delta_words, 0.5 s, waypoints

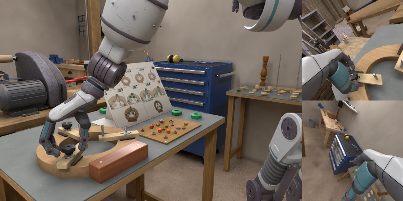R 533 -201 1515, 0 100 0, -5 0 100, 119, tips 21 -14 152, 30 130 154, 6 130 155. L -236 292 626, 0 100 0, 92 0 39, 48, tips 22 -24 153, 34 -92 155, 9 -93 154. Base. Camera 373, 0 24 97, 100 0 0

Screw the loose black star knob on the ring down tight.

R right 0 L left 2 up 1 near 1 ccw 49 open 3t500501500i500499500m500499500 B500500500
